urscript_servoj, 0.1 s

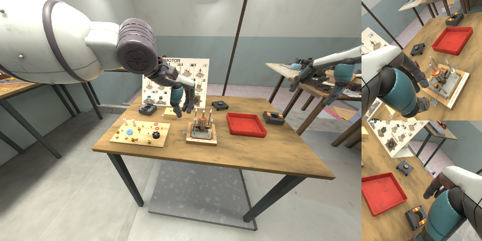R joints -15 104 66 100 105 -65 -6, 725 -449 220, 0 1 -100, 87 49 1, 63, tips 21 1 153, 21 114 155, 9 55 93. L joints 149 48 -100 125 79 -57 49, 651 27 165, 2 -5 -100, -80 59 -5, 20, tips 21 -38 153, 33 -78 155, 9 -78 154. Torso joints 277. Base. Head 4 38. Camera 265 7 418, 79 6 -61, 7 -100 0
servoj([-0.2698, 1.8158, 1.1586, 1.7531, 1.8331, -1.1284, -0.0987]) # right
rq_move(120) # right
set_thumb([0.021, 0.001, 0.153]) # right
set_index([0.021, 0.114, 0.155]) # right
set_middle([0.009, 0.055, 0.093]) # right
servoj([2.5963, 0.8357, -1.7379, 2.1843, 1.3768, -0.9964, 0.8492]) # left
rq_move(212) # left
set_thumb([0.021, -0.038, 0.153]) # left
set_index([0.033, -0.078, 0.155]) # left
set_middle([0.009, -0.078, 0.154]) # left
set_torso([0.277])
set_base([0.000, 0.000, 0.0000])
set_head([0.0745, 0.6608])

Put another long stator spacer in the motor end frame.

servoj([-0.2699, 1.8174, 1.1582, 1.7525, 1.8320, -1.1287, -0.0978]) # right
rq_move(121) # right
set_middle([0.009, 0.054, 0.092]) # right
servoj([2.6181, 0.8957, -1.7661, 2.2405, 1.2694, -1.1522, 1.1248]) # left
set_base([0.000, 0.000, -0.0004])
